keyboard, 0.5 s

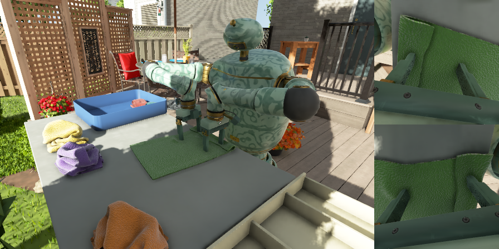R 19 414 876, 10 99 -5, 70 -3 71, 105. L 110 414 768, 1 100 6, -77 5 -63, 76. Base. Camera 1232, 0 39 92, 100 -1 0

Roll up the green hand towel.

R> d3 r20 w2 L> d2 r20 w2
